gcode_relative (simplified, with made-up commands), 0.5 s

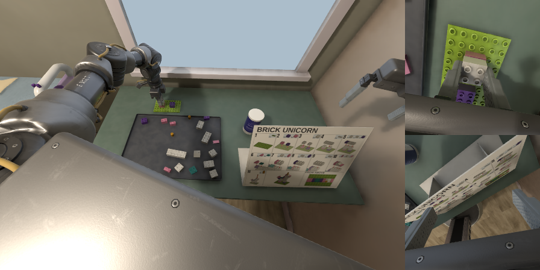R 542 -288 387, 0 0 -100, 0 -100 0, 110. L 602 504 47, 0 1 -100, 93 36 1, 30. Head 23 58. Camera 111 26 694, 48 20 -85, 39 -92 0

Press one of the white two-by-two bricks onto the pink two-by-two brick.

T1 G91 G1 X0.0 Y0.2 Z0.0
T2 G91 G1 X1.8 Y1.1 Z8.9 A0.0 B0.0 C0.0 S24.7
